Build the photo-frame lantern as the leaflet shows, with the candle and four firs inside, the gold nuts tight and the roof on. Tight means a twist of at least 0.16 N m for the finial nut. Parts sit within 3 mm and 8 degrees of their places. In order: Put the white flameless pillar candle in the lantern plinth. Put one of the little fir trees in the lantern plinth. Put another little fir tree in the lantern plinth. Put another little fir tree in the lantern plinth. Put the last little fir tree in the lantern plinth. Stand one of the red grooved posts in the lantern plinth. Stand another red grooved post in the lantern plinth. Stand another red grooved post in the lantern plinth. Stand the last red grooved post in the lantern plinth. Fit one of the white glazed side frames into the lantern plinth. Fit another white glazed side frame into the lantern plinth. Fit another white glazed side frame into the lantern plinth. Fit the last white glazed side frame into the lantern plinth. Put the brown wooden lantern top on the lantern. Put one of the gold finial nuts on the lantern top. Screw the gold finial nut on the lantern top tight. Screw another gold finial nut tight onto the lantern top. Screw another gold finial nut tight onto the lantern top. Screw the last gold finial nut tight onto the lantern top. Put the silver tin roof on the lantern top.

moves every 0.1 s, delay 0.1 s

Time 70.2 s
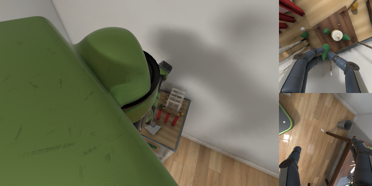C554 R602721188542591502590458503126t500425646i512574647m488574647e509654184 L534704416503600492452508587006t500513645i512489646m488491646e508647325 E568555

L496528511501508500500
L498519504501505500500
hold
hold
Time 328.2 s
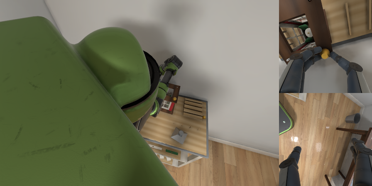C554 R602721188542591502590458503126t500425646i512574647m488574647e509654184 L547696418505600498416505555020t500520645i512482647m488483647e517641334 E568555

L499499497500471502500t500493497i500505498
L498498498500511501500t500492497m500506498
L497496499500544500500t500493498i500505499
L497496500500566500500
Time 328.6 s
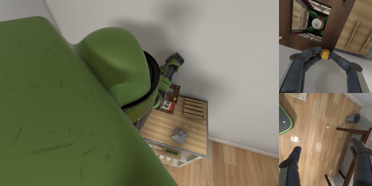C554 R602721187542591502590458503126t500425646i512574647m488574647e509654184 L547696417504600500401504514017t500518644i512483646m488484646e520636339 E568555

L498497501500577500500
L499497502501581501500i500506498
L500497502501582500500
L501498500502582500500
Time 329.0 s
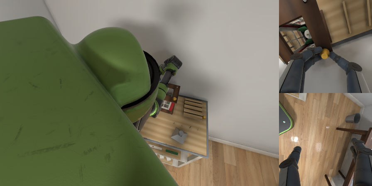C554 R602721187542591502590458503126t500425646i512574647m488574647e508654184 L547696418503600496437505577017t500518644i512483646m488484646e515643330 E568555

L501498500502574499500t500496499i500505499m500504499
L500498500503533499500t500498500i500502500m500501500
L499497501502485499500t500501500i500499500m500499500
L498497500501446500500t500502500i500498500m500498500
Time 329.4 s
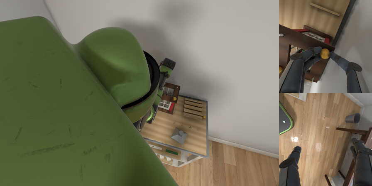C554 R602721188542591502590458503126t500425646i512574647m488574647e509654184 L547696418500600495509505600018t500518645i512482646m488484646e509647325 E568555

L497498500501427500500t500500499i500500499m500501500
L497498499501421501500t500501500i500499500m500500499
L497498498501418501500t500498501i500504500m500504500
L498499497501418501500t500501500i500500501m500501499
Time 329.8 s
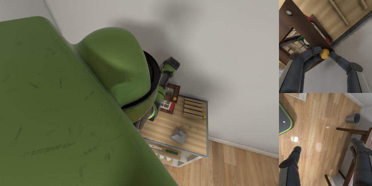C554 R602721188542591502590458503126t500425646i512574647m488574647e509654184 L547696418503600496448505585020t500519644i512481646m488482647e514644329 E568555

L499500496500421502500t500497499i500503499m500504499
L499500497500443502500t500494497i500504498m500506498
L499499497499471502500t500493498i500505498
L498497498500511501500t500493498
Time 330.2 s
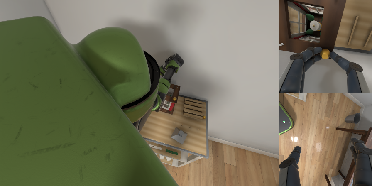C554 R602721188542591502590458503126t500425646i512574647m488574647e509654184 L547696418505600500402504518018t500519645i512483646m488484646e520636338 E568555

L497496499500544500500i500504499m500505499
L497496500500566500500i500505499
L498496501500577500500m500506498
L500497502501581500500i500506498
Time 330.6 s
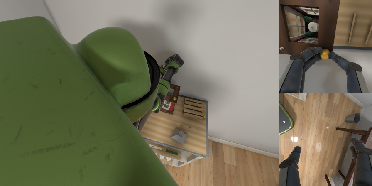C554 R602721187542591502590458503126t500425646i512574647m488574647e508653184 L546696417504600498410505544017t500518644i512483646m488484646e518639335 E568555

L501497502501582500500
L501498501502582500500
L502498500503574500500t500496499i500504499m500505499
L501498500503533499500t500498500i500501500m500501500
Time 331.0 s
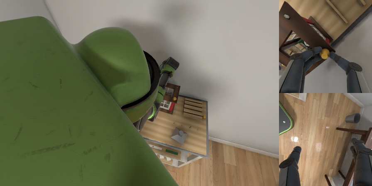C554 R602721188542591502590458503126t500425646i512574647m488574647e509654184 L547696418501600494476506597017t500518644i512483646m488484646e512646327 E568555

L499497501502485499500t500501500i500499500m500499500
L498497501501446499500t500502500i500498500m500498500
L497498500500427500500t500500499i500500499m500501500
L497498498501421501500t500501500i500499500m500500499
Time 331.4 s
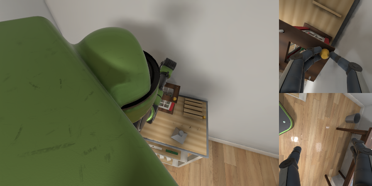C554 R602721188542591502590457503126t500425646i512574647m488574647e509654185 L547696418501600495486505599020t500519645i512482647m488481647e511646326 E568555

L497498497501418501500t500498501m500505500
L498499497501418501500t500498501m500501499
L499500496500422501500t500501501i500501500
L499500497500443502500t500497498i500503499m500503498
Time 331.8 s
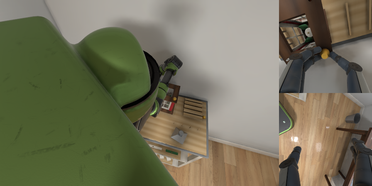C554 R602721188542591502590458503126t500425646i512574647m488574647e509654184 L547696418505600498416505554020t500519645i512481646m488483647e517641333 E568555

Lt500494497i500506498m500506498
Lt500493497i500506498
Lt500497499i500504499m500504499
Lm500504499
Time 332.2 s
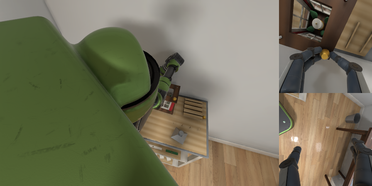C554 R602721187542591502590458503126t500425646i512574647m488574647e509654184 L547696417504600501400504508018t500518644i512483646m488484646e520635340 E568555

hold
Lt500496499
hold
L499498498500513500500
L497497499500536500500
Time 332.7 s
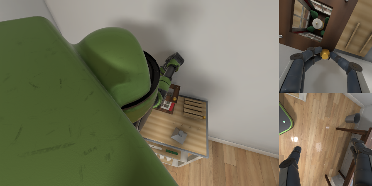C554 R602721187542591502590458503126t500425646i512574647m488574647e509654184 L547696417503600500400503508018t500518645i512483646m488484646e521635340 E568555

L497496500500558500500
L498496501500573500500
L499497502501579500500
L500497503501581500500t500495499i500505499m500506499
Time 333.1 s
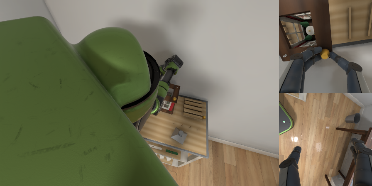C554 R602721187542591502590458503126t500425646i512574647m488574647e508654184 L546696418504600497421505562018t500518645i512483646m488484646e517640334 E568555

L501498502502582499500t500494498i500505498m500506498
L502498500502582499500i500506498m500507498
L502498500503556499500t500497499i500503499m500503499
L500498501502509499500t500501500i500499500m500499500
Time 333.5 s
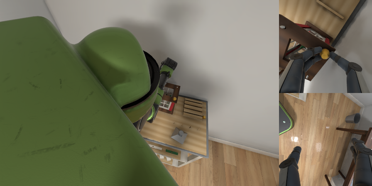C554 R602721188542591502590458503126t500425646i512574647m488574647e509654184 L547696418500600494497506600017t500518645i512483646m488484646e511646327 E568555

L499497501502463500500t500502500i500498500m500498500
L498497500501434500500t500503500i500497500m500497500
L497498499501422500500t500501500i500499500m500500499
L497498498501419500500t500502500i500498500m500499500
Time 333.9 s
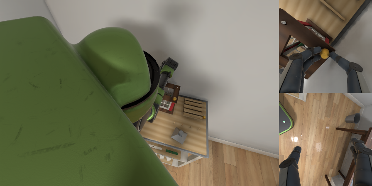C554 R602721188542591502590458503126t500425646i512574647m488574647e509654185 L547696418502600496467505594022t500520645i512480646m488481647e512646327 E568555

L497499497501418501500t500497501i500504500m500505500
L499500496500417501500m500504500
L499500496500431502500m500505500
L499499497500455502500t500501500i500505500m500500499
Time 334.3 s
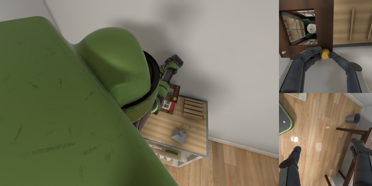C554 R602721188542591502590458503126t500425646i512574647m488574647e509654184 L547696418505600499406505535019t500519646i512482646m488483647e518640335 E568555

L498498498499491502500t500496498i500501499m500502499
L497497499499528501500t500492497i500503499m500504499
L497497501500557500500m500505499
L498497501500573500500i500504499
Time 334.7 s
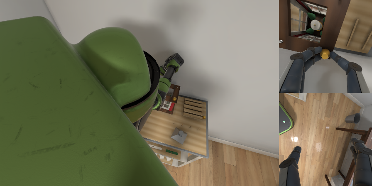C554 R602721187542591502590458503126t500425646i512574647m488574647e508654184 L546696418504600499403504526018t500518645i512483647m488483647e520636338 E568555

L499497501501580500500i500506498m500506498
L500497502501582500500t500494498
L501498501502582500500t500493497i500507497m500507497
L502499499502582500500
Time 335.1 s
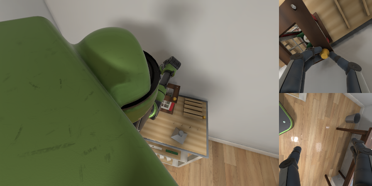C554 R602721188542591502590458503126t500425646i512574647m488574647e509654184 L547696418502600495455506589017t500517645i512482647m488484647e514644330 E568555

L501498499503556499500t500496499i500504499m500503499
L500497500502509499500t500500501i500499500m500499500
L498497501502463499500t500502500i500497500m500497500
L497497500501435500500t500503500i500496500m500496500
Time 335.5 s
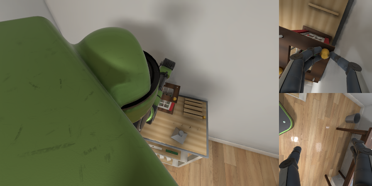C554 R602721188542591502590457503126t500425646i512574647m488574647e509654184 L547696418500600496503504600019t500518645i512482647m488483647e509647325 E568555

L497498499501423500500t500501499i500499500m500499500
L497498498501419501500t500502500i500498500m500499500
L498499497500418501500t500496500i500505500m500505500
L499500497500418501500t500497501
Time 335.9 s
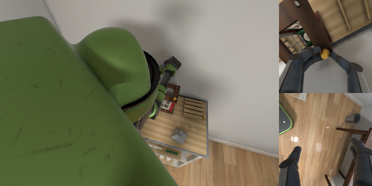C554 R602721188542591502590458503126t500425646i512574647m488574647e509654184 L547696418504600497430505571023t500520645i512479646m488480647e514643330 E568555

L499500496500431502500t500496500m500505500
L499499497500455502500t500499500i500501500m500501500
L498498497500491502500t500496498i500502499m500502499
L497497499500529500500t500492497i500504498m500505498
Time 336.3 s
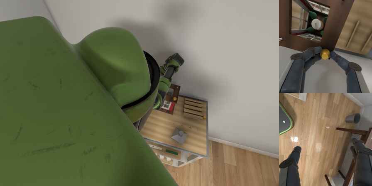C554 R602721187542591502590458503126t500425646i512574647m488574647e509654184 L547697417504600501401504511019t500519646i512483647m488483647e520636339 E568555

L497496500500557500500t500494498i500503499m500505498
L498496501500573500500t500494498i500504499m500506498
L499497502500579501500i500505499
L500497502501582500500t500493498i500506498m500507498
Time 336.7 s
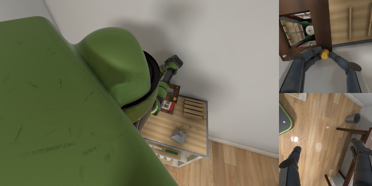C554 R602721187542591502590458503126t500425646i512574647m488574647e508653184 L546696418504600497421505561017t500517645i512482647m488483647e517640334 E568555

L501498501502582500500i500507498
L502498500502582499500t500492497m500508497
L502498500503556499500t500496499i500503499m500504499
L500498501502509499500t500500499i500499500m500499500
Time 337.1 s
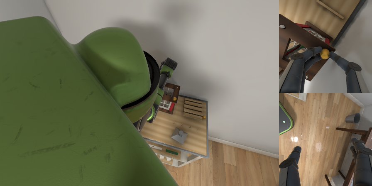C554 R602721188542591502590458503126t500425646i512574647m488574647e509654184 L547696418500600494497506600017t500517645i512483647m488484647e511646326 E568555

L499497501502463500500t500501500i500498500m500498500
L498497500501435500500t500503500i500497500m500497500
L498498499501423500500t500501500i500499500m500500499
L497498497501419500500t500502500i500499500m500499500
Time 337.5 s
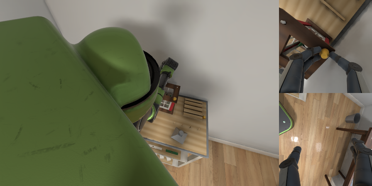C554 R602721188542591502590458503126t500425646i512574647m488574647e509654185 L547696418502600496467505594022t500519645i512480647m488481647e512646327 E568555

L497499497501418501500t500496501i500501500m500506500
L498499496500417501500m500505500
L499500496500431502500t500496500m500505500
L499499497499455502500t500498498i500503499m500502498
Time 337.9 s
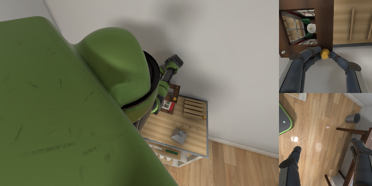C554 R602721188542591502590458503126t500425646i512574647m488574647e509654184 L547696418505600500406505535019t500519646i512480647m488483647e518640335 E568555

Lt500494497i500505498m500503498
Lt500492496i500507498m500506497
L500498498
Lt500495498i500503499m500505499
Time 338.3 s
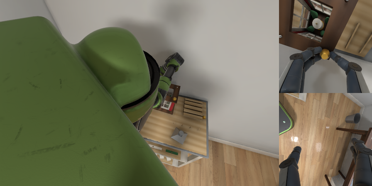C554 R602721187542591502590458503126t500425646i512574647m488574647e509654184 L546697417503600500400503507017t500518645i512483646m488484646e520635340 E568555

hold
Lm500504499
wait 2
L498497499500524500500
L497496500500548499500
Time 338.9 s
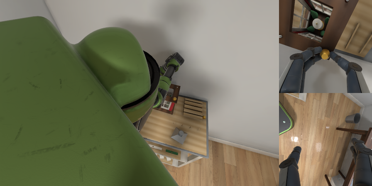C554 R602721187542591502590458503126t500425646i512574647m488574647e509654184 L547697417504600500400504507018t500518645i512483646m488484647e521635340 E568555

L497496501501570499500
L498496501501578500500t500494498i500504499m500505498
L500497502502581500500
L501497502502582500500t500493498
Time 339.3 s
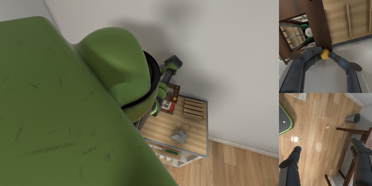C554 R602721187542591502590458503126t500425646i512574647m488574647e509654184 L546696418504600496429505570018t500518645i512482646m488484647e516641333 E568555

L502498501502582500500i500505499m500506498
L502498500503574499500t500494499i500504499m500505499
L501498500503532499500t500498500i500501500m500502500
L499497501502485499500t500501500i500499500m500499500
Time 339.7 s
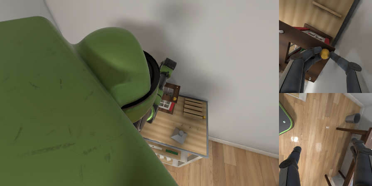C554 R602721188542591502590458503126t500425646i512574647m488574647e509654184 L547696418500600495505505600017t500517645i512482646m488483647e510646326 E568555

L498497500501446500500t500502500i500498500m500498500
L497498500500427500500t500500499i500501499m500501499
L497498498501420500500t500501499i500500499m500501499
L497498498501418501500t500501500i500504500m500505499
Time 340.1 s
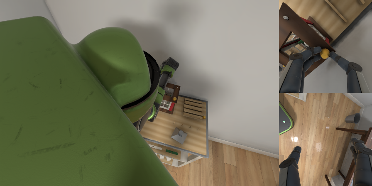C554 R602721188542591502590458503126t500425646i512574647m488574647e509654185 L547696418503600495458505590020t500519645i512481646m488482647e512645328 E568555

L498499497501417501500t500500501i500500501m500501499
L499500496500421502500t500496500i500502500m500504499
L499500497500442502500t500492498i500504498m500505498
L499499497499471502500t500492497i500505498m500506498
